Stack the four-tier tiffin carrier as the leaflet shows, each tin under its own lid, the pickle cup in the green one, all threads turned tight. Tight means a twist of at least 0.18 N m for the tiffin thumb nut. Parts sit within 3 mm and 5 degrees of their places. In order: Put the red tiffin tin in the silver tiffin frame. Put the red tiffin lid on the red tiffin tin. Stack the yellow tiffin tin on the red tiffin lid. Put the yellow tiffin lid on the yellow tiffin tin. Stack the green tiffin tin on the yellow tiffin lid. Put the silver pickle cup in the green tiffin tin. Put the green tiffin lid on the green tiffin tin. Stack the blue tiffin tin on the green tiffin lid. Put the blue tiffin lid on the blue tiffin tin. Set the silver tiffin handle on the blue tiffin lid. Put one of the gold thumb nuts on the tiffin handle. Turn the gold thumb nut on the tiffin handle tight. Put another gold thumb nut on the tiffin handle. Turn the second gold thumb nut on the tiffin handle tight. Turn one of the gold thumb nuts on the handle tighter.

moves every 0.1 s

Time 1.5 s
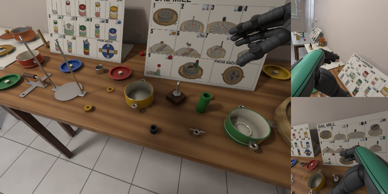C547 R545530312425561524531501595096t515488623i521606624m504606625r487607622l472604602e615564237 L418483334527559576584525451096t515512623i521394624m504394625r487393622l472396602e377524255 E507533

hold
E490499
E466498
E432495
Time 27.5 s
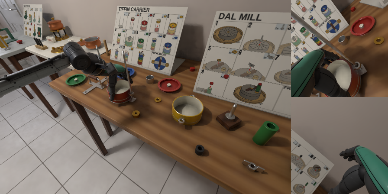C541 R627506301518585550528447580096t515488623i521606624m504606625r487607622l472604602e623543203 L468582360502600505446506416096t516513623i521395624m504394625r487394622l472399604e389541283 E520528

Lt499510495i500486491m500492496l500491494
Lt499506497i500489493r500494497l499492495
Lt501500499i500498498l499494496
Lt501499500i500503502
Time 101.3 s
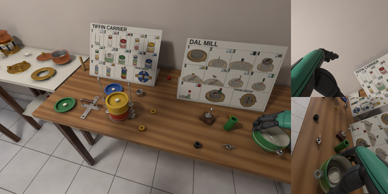C546 R615612310504600506424500564095t515492624i521602625m504602626r487600622l472598606e617497248 L426501364510582557486557419096t515519619i521391623m504387622r488387618l472389597e386539271 E500542

R500450500
R500450500
R500453500e483474485
R500459500e490482480
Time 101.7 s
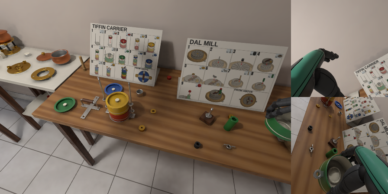C546 R615591310505600506424500564095t515492624i521602625m504602626r487600622l472598606e608483243 L426501364510582557486557419096t515519619i521391623m504387622r488387618l472389597e386539271 E500542

R500469500e496490482
R501480500e498495487
R500490500e500499493
Re500500498
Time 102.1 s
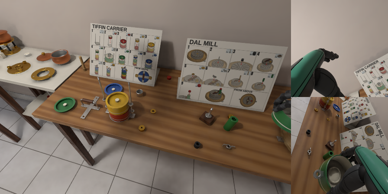C546 R615582310504600505424500564095t515492624i521602625m504602626r487600622l472598606e607481237 L426501364510582557486557419096t515519619i521391623m504387622r488387618l472389597e386539271 E500542

Rt498517503i500494502r501495501
hold
hold
R499499499
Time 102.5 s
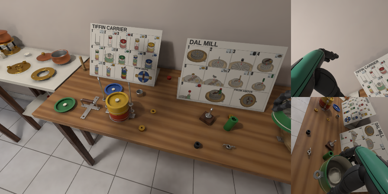C546 R615582310504600505423500564096t514492624i521603625m504602626r487600622l472598606e607481237 L426501364510582557486557419096t515519619i521391623m504387622r488387618l472389597e386539271 E500542

R497500499m500494500r501496500
R494500498500499500500e504503492
R489500497500498500500e507505486
R485500496500498500500e508507484
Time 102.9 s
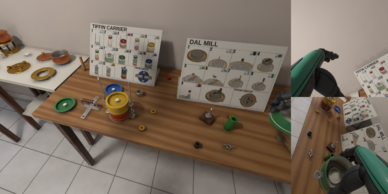C546 R612582309504600505422500563096t514492624i521603625m504602626r487600622l472598606e609482234 L426501364510582557486557419096t515519619i521391623m504387622r488387618l472389597e386539271 E500542

R482500496500497500500e509508483
R479501496500495500500e511511483
R476500497500494500500e513515484
R474500499500493500500e514519485
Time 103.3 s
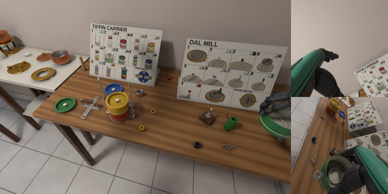C546 R602583308504600506418500557096t514492624i521603625m504602626r487600622l472598606e613487227 L426501364510582557486557419096t515519619i521391623m504387622r488387618l472389597e386539271 E500542

R473500501500492500500e516524487
R471499502500491501500e518529490
R470498504500491501500t500517503i499493502r501495501e520536493
R470497506500491500500e521544497
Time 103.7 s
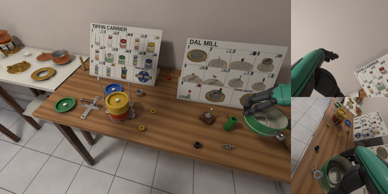C546 R590582309503600506411500546096t514492624i521603625m504602626r487600622l472598606e621499223 L426501364510582557486557419096t515519619i521391623m504387622r488387618l472389597e386539271 E500542

R470496509501490500500e520550503
R471495511501490500500e517553510
R471493513500491500500e513554517
R469491515500492500500e508551526
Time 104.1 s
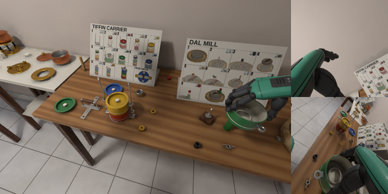C546 R577580314502600507406499533096t515492624i521603625m504602626r487600622l472598606e628521227 L426501364510582557485557419096t515519619i521391623m504387622r488387618l472389597e386539271 E500542

R468488518500492500500
R467485520500492500500
R467482521500494500500e492530542
R468479521501496500500e489522541
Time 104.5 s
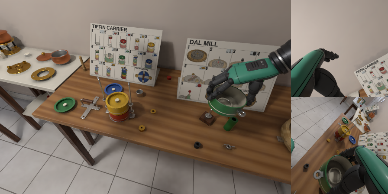C546 R565575321501600506403500524096t515492624i521603625m504602626r487600622l472598606e627538243 L426501364509582557486557419096t515519619i521391623m504387622r488387618l472389597e386539271 E500542

R470477520e486516540
R472476519e485512537
R474475517
R477477514
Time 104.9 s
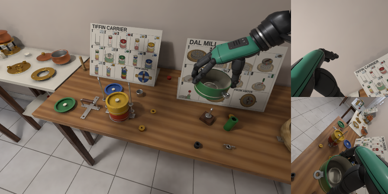C546 R552564331501600507403500523096t515492624i521603625m504602626r487600622l472598606e621543259 L426501364509582557486557419096t515519619i521391623m504387622r488387618l472389597e386539271 E500542

R480479512500501500500
R484482509500502500500
R488485507
R492490504
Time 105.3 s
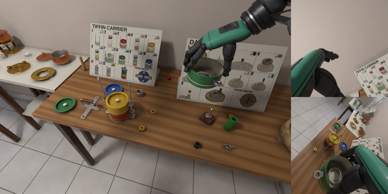C546 R545557335501600507403500525096t515492624i521603625m504602626r487600622l472598606e615543268 L426501364509582557486557419096t515519619i521391623m504387622r488387618l472389597e386539271 E500542

R496495501i498494502m501493501
R499498500
hold
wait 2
B504502500
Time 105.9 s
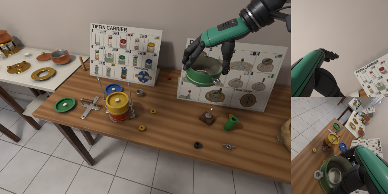C546 R545556335501600507403499525096t515492624i521603625m504602626r487599622l472598606e615543269 L426501364510582557486557419096t515519619i521391623m504387622r488387618l472389597e386539271 E500542

B513506501
B522510501
B527513501
B531514501
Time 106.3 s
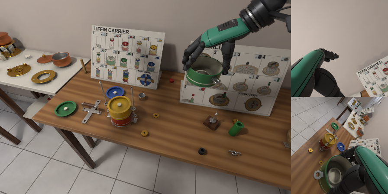C546 R545556335501600507403499525096t515492624i521603625m504602626r487599622l472598606e614543269 L426501364509582557485558420096t515519619i521391623m504387622r488387618l472389597e386539271 E500542

B531514502
B528513501
B521510501
B513506501
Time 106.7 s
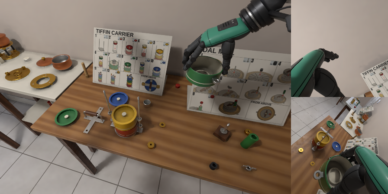C546 R545556335501600507403500525096t515492624i521603625m504602626r487599622l472598606e614543269 L426502364510582556486557419096t515519619i521391623m504387622r488387618l472389597e386539271 E500542

hold
hold
hold
hold
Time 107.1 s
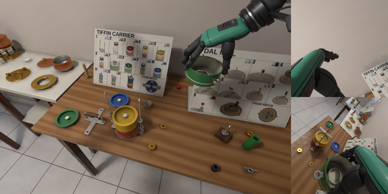C546 R545556335501600507403499525096t515492624i521603625m504602626r487599622l472598606e614543270 L426501364510582557485558420096t515519619i521391623m504387622r488387618l472389597e386539271 E500542

hold
hold
hold
hold
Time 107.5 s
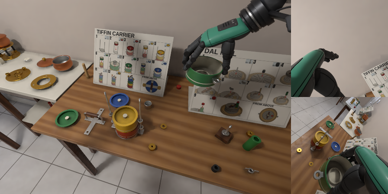C546 R545556335501600507403500525096t515492624i521603625m504602626r487599622l472598606e615543269 L426501364510582556486557419096t515519619i521391623m504387622r488387618l472389597e386539270 E500542

R492500498500496500500
R481501497500492500500
R469502497500487500500
R461502497500484500500
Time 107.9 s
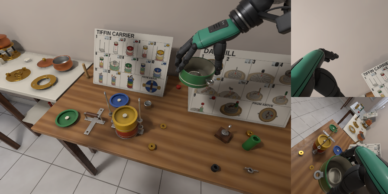C546 R539557334501600507401500517096t515492624i521603625m504602626r487599622l472598606e611544274 L426501364509582557485557419096t515519619i521391623m504387622r488387618l472389597e386539271 E500542

R457503496500482500500
R456503495500482500500
R456503494501482500500
R457502495501481500500
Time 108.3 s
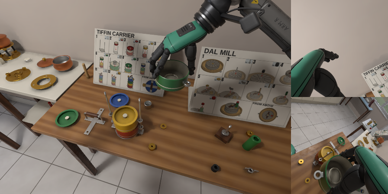C546 R519558332499600507401500487096t515492624i521603625m504602626r487599622l472598606e598546285 L426501364509582557486557419096t515519619i521391623m504387622r488387618l472389597e386539271 E500542

R457503495500481500500
R457503495500482500500
R459503495500482501500
R462503496500481501500
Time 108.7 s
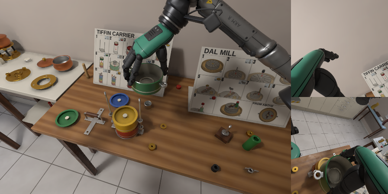C546 R500560330497600506408500460096t515492624i521603625m504602626r487599622l472598606e582545294 L426501364509582557486557419096t515519619i521391623m504387622r488387618l472389597e386539271 E500542

R469503496501482500500
R474504496501482500500
R473508497501484500500
R471513497500487500500
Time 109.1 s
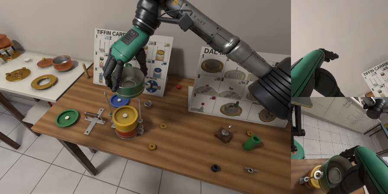C546 R487563329496600506422500437096t515492624i521603625m504602626r487599622l472598606e568544299 L426501364509582557486557419096t515519619i521391623m504387622r488387618l472389597e386539271 E500542

R479516498500490500500
R489516499500492501500
R497510499
R500503499501499500500
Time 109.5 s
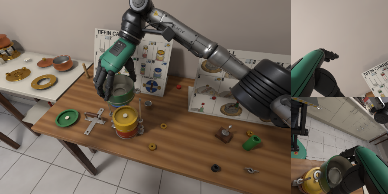C546 R481569328495600504430499428096t515492624i521603625m504602626r487599622l472598606e561545299 L426501364510582557486557419096t515519619i521391623m504387622r488387618l472389597e386539271 E500542

R501499500501500500500
hold
hold
R500502500499500500500
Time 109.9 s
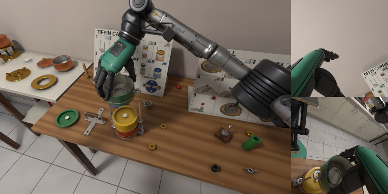C546 R481569328495600505430500428096t515492624i521603625m504602626r487599622l472598606e561545299 L426501364510582557486557419096t515519619i521391623m504387622r488387618l472389597e386539271 E500542

R501504500
R502505500499500500500
R503505500499500500500
R502505500498500500500
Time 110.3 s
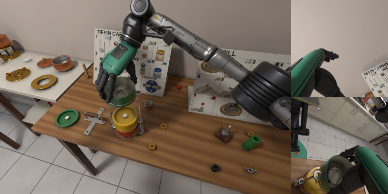C546 R482572328495600503430499428096t515492624i521603625m504602626r487599622l472598606e561546299 L426501364510582557486557419096t515519619i521391623m504387622r488387618l472389597e386539271 E500542

R502505500
R502505500499500500500t499517503i499495501m500494500r502495501
R502505500
R501504500
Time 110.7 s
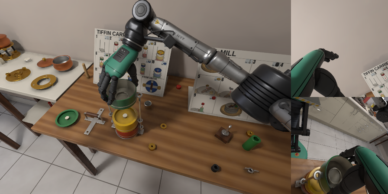C546 R483574329495600502430498428096t515491624i521603625m504601626r488599622l472598606e562548299 L426501364510582557486557419096t515519619i521391623m504387622r488387618l472389597e386539271 E500542

R500504500
R500504500
R500505500
R500505500
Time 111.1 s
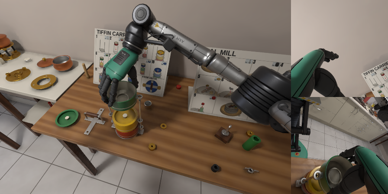C546 R483576329495600502430498428096t514491624i521603625m504601626r488599622l472598606e562549298 L426501364510582557486557419096t515519619i521391623m504387622r488387618l472389597e386539271 E500542

R500504499
R500504499
R500504499
R500504500
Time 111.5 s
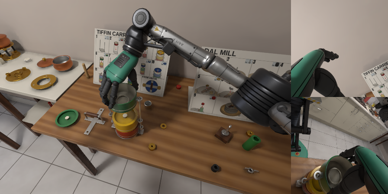C546 R483578329495600502430498428096t514491624i521603625m504601626r488599622l472598606e562550298 L426501364510582557486557419096t515519619i521391623m504387622r488387618l472389597e386539271 E500542

R500502500
Ri499496501m501495500r501496501
hold
hold
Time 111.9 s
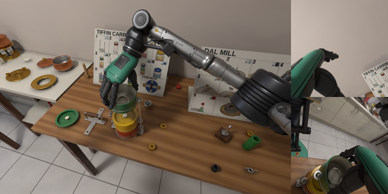C546 R483579329495600502430498428096t514491624i521603625m504601626r488599623l472598606e562550298 L426501364510582557486557419096t515519619i521391623m504387622r488387618l472389597e386539271 E500542

R501513500r501497500
R501526500
R501533499
R501532499
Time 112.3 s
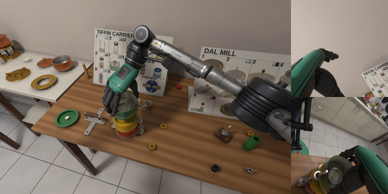C546 R483590329495600502430498428096t514491624i521603625m504602626r488599622l472598606e563554297 L426501364510582557486557419096t515519619i521391623m504387622r488387618l472389597e386539271 E500542

R501525499
R500516500
R500510500
R500507499
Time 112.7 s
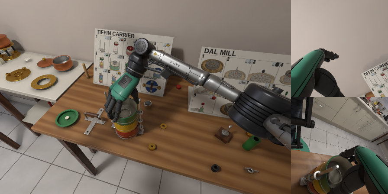C546 R483597329495600502430498428096t514491624i521603625m504602626r488599622l472598606e563557296 L426501364510582557486557419096t515519619i521391623m504387622r488387618l472389597e386539271 E500542

hold
R501501500
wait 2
R500499500500500500500
Rt501517503r501496501
hold
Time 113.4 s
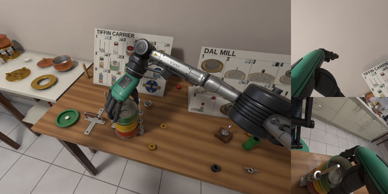C546 R483597329495600501430497428096t514492624i521603625m504602626r488599622l472598606e563558296 L426501364510582557486557419096t515519619i521391623m504387622r488387618l472389597e386539271 E500542

hold
Rt500514503i499496501r501497500
Rt500506501i500499500m500498500r500499500
Rt499500500i500501500m500501500r500501500
Rt500499500l500501499
Rt500499500i500503499m500502500r500502500l500502499
Rt500499500i500503499m500503500r500503500l500503498
Rt500497499i500505498m500505499r500506499l499506497
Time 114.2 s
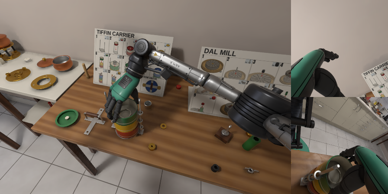C546 R483597329495600501430497428096t514488623i521606624m504604626r487602623l472599605e563557296 L426501364510582557486557419096t515519619i521391623m504387622r488387618l472389597e386539271 E500542

Rt500490495i500510495m500509496r500511496l500508495
Rt500492496i500507496
Ri500504497r500506497l501505497
Ri500503498
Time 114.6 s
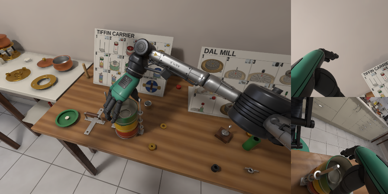C546 R483597329495600501430497428096t514479619i521610622m504612622r487612619l473604602e563557296 L426501364510582557486557419096t515519619i521391623m504387622r488387618l472389597e386539271 E500542

Rt501500500l500504497
Rl499504497
Rt500501500
Rt500501500
Rl499504497
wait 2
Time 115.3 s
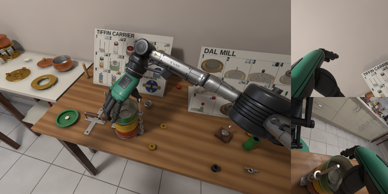C546 R483597329495600501430497428096t515481619i521609623m504613622r487613618l472609599e563557296 L426501364510582557486557419096t515519619i521391623m504387622r488387618l472389597e386539271 E500542

Rl499504497
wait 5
Rl500501499
hold
hold
Rl499503498
hold
R500498500l499502498
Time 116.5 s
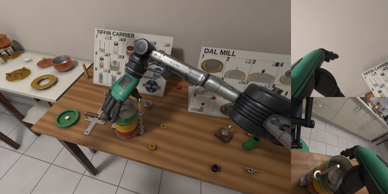C546 R483597329495600501430497428096t515481619i521609623m504613622r487613618l472611597e563557296 L426501364510582557486557419096t515519619i521391623m504387622r488387618l472389597e386539271 E500542

R500495500
R500489500500500499500
R500484499
R500483499
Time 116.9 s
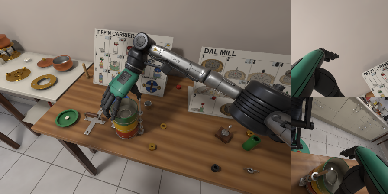C546 R483593329495600501430498428096t515481619i521609623m504613622r487613618l471611597e563556296 L426501364510582557486557419096t515519619i521391623m504387622r488387618l472389597e386539271 E500542

R501485500l500500501
R500490500
R500496500
hold
hold
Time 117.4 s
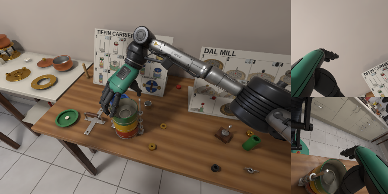C546 R483589329495600502430498428096t515481619i521609623m504613622r487613618l471611598e563554297 L426501364510582557486557419096t515519619i521391623m504387622r488387618l472389597e386539271 E500542

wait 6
Rt500501501i501503498r500495501
Rt500503502i502500500m501497501r500473501l501484508
Rt500506503i503498501m502495503r501439483l504451506
Rt500506503i502498501m502494503r502438457l507433480
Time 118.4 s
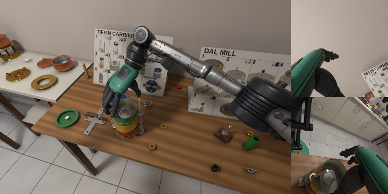C546 R483589329495600501430498428096t515484621i522606624m505610623r487578617l473588607e563554297 L426501364510582557486557419096t515519619i521391623m504387622r488387618l472389597e386539271 E500542

Rr503463452l506450456
Rr501489471
Rr501498490l500498480
Rr500500498l501500496
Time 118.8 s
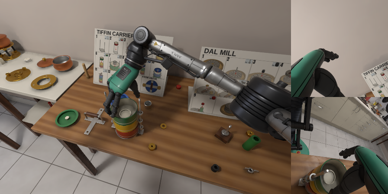C546 R483589329495600501430498428096t515487623i523606624m506607625r490540570l478538563e563554297 L426501364510582557486557419096t515519619i521391623m504387622r488387618l472389597e386539271 E500542

R500495500t500504501i500496501m500495500r500500496l500501497
R500483500t500510501i500490501m500489500
R501470501t500511501i500488500m500487500
R503458504t500513500i500489500m500487500
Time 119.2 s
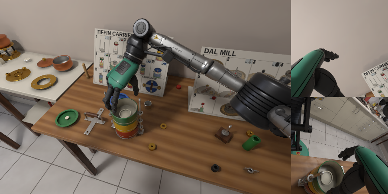C546 R483582329495600502430498428084t515497624i523595625m506596625r490540567l478539560e562551298 L426501364510582557486557419096t515519619i521391623m504387622r488387618l472389597e386539271 E500542

R506459507500503501500t500513500i500488500m500488500
R510475511499509501500t500513500i500487500m500488500e511487501
R513492515499515502500t500505500i500498500m500498500r500500499l501500499
R517501519499517503500i501500500m500499500l501500500
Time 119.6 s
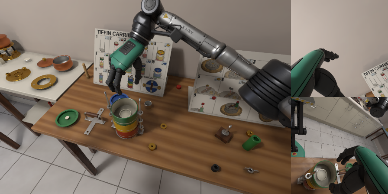C546 R487571333494600501422496437056t515511624i523582625m506583625r490540566l478539560e566545299 L426501364510582557486557419096t515519619i521391623m504387622r488387618l472389597e386539271 E500542

R519503522499518503500i501500500
R519504523499518502500t500508500i500494500m500495500r500500499l500500499
R518504522500518502500t500501500i500499500m500499500r501500500l500499500
R518503522500518503500t500501500i500499500m500499500r500500501l500500501
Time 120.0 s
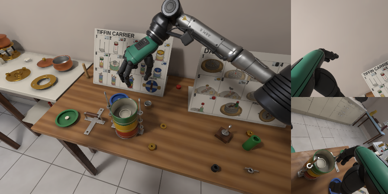C546 R493572342491600502410493457052t515514624i524580625m506581625r490540565l479539559e574547296 L426501364510582557486557419096t515519619i521391623m504387622r488387618l472389597e386539271 E500542

R518503522500518503500t500508499i500495499m500496499r500500499l500500499
R518505521500518503500t499500500i500499500m501500500r499500500l500501500
R517508520500518502500t500499500i500500501m500499500
R514512517500518502500i500501501m500500501r500500501
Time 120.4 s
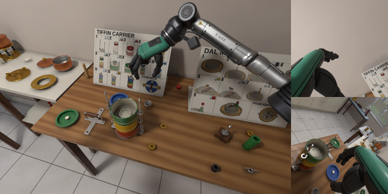C546 R502575352487599505402488486050t515515624i524579626m507580625r490540566l478539559e581549294 L426501364510582557486557419096t515519619i521391623m504387622r488387618l472389597e386539271 E500542

R510520514500517503500t500499500
R509534512500514502500
R508545511500512502500
R504550507500511502500i500500499
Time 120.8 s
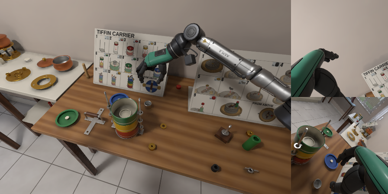C546 R506588358485599507401485508050t515514624i524579626m506580626r490540566l478540560e586555290 L426501364510582557486557419096t515519619i521391623m504387622r488387618l472389597e386539271 E500542

R501550504500510502500
R500547502500509501500
R500541501500508501500
R500531501500506501500
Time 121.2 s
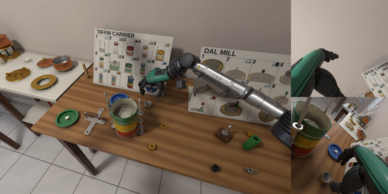C546 R506608360484598508404483522050t515514624i524579625m506580626r490540566l478540560e586563286 L426501364510582557486557419096t515519619i521391623m504387622r488387618l472389597e386539271 E500542

R500520501500504501500
R500509500
hold
hold
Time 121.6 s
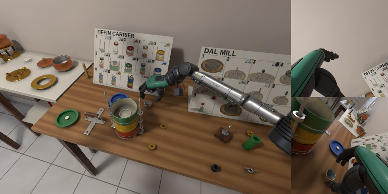C546 R506614360484598509405482525050t515514624i524579625m506580626r490540566l478540560e586566285 L426501364510582557486557419096t515519619i521391623m504387622r488387618l472389597e386539271 E500542

hold
R497508503500500496500
R494517505499500492500
R494520504499500493500
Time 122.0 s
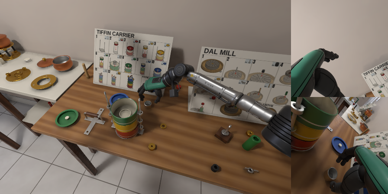C546 R505618361491599508404489525050t515514624i524579625m506580626r490540566l478540560e583565287 L426501364509582557486557419096t515519619i521391623m504387622r488387618l472389597e386539271 E500542

R496519502500500496500
R499518501
R500515500
R500509499
